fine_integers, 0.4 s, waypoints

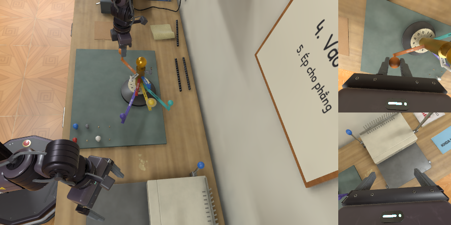R 596 -126 281, 48 -5 -88, -10 -99 0, 110. L 434 477 178, 0 0 -100, 54 -84 0, 30. Base. Camera 672 -252 984, 3 52 -85, 96 22 16
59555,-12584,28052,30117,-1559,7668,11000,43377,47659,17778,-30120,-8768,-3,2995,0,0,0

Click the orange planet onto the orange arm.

59713,-12443,28047,30107,-1552,7665,11000,43430,47721,18225,-30131,-8764,15,1775,21,-11,0
